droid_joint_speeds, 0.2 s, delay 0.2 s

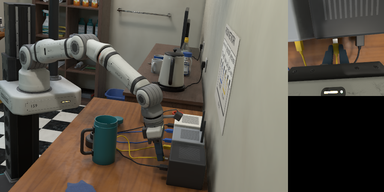R joints -10 67 44 11 57 -40, 833 174 54, 19 19 -96, 71 -70 0, 14. Torso joints 455. Base. Camera 1637 -554 627, -75 58 -31, 59 80 9

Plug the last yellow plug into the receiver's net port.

[-0.03, 0.14, -0.30, -0.02, 0.15, 0.06, 1.00, 0.000, 0.000, 0.000, 0.00]
